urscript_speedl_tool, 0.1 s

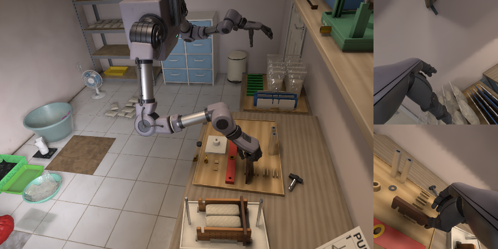R 190 742 725, 0 100 0, 98 0 -22, 22, tips 15 28 125, 22 66 125, 5 66 125, -11 40 66, -27 37 59. L 395 525 1449, 42 90 -9, -88 43 20, 96, tips 15 12 123, 26 -105 124, 5 -106 125, -16 -106 122, -40 -102 103. Base. Camera 872, -5 61 79, 100 8 0

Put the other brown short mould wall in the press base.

speedl(in_tool([0.021, 0.009, 0.099, 0.00, 0.00, 0.00]), a=5) # right
rq_move(195) # right
set_thumb([0.000, 0.000, 0.000]) # right
set_index([0.000, 0.000, 0.000]) # right
set_middle([0.000, 0.000, 0.000]) # right
set_ring([0.000, 0.000, 0.000]) # right
set_little([0.000, 0.000, 0.000]) # right
speedl(in_tool([0.000, 0.000, 0.000, 0.00, 0.00, 0.00]), a=5) # left
rq_move(0) # left
set_thumb([0.000, 0.000, 0.000]) # left
set_index([0.000, 0.000, 0.000]) # left
set_middle([0.000, 0.000, 0.000]) # left
set_ring([0.000, 0.000, 0.000]) # left
set_little([0.000, 0.000, 0.000]) # left
set_base([0.000, 0.000, 0.00])
